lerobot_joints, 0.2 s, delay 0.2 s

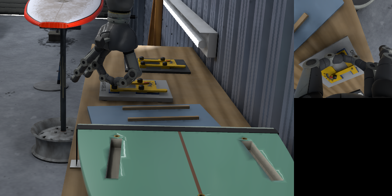R joints -43 54 5 98 -11 34 -110, 427 417 35, -4 4 -100, -86 50 5, 0, tips 0 -11 154, 30 111 168, 0 8 157, -30 111 168. Torso joints 872. Camera 467 -882 414, 4 95 -30, 100 -3 5
{"j1.pos": -43.0, "j2.pos": 53.7, "j3.pos": 5.3, "j4.pos": 97.6, "j5.pos": -11.2, "j6.pos": 33.6, "j7.pos": -110.0, "grip.pos": 0, "thumb_x.pos": 0.0, "thumb_y.pos": -11.2, "thumb_z.pos": 154.1, "index_x.pos": 30.3, "index_y.pos": 111.1, "index_z.pos": 167.6, "middle_x.pos": 0.0, "middle_y.pos": 8.1, "middle_z.pos": 156.6, "ring_x.pos": -30.3, "ring_y.pos": 111.1, "ring_z.pos": 167.7, "t1.pos": 872.2}

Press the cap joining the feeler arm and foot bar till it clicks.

{"j1.pos": -42.1, "j2.pos": 51.9, "j3.pos": 5.9, "j4.pos": 99.0, "j5.pos": -11.8, "j6.pos": 34.7, "j7.pos": -110.8, "grip.pos": 7, "thumb_x.pos": 0.0, "thumb_y.pos": -20.0, "thumb_z.pos": 157.5, "index_x.pos": 30.3, "index_y.pos": 120.9, "index_z.pos": 160.3, "middle_x.pos": 0.0, "middle_y.pos": 16.7, "middle_z.pos": 160.0, "ring_x.pos": -30.3, "ring_y.pos": 120.8, "ring_z.pos": 160.4, "t1.pos": 870.9}
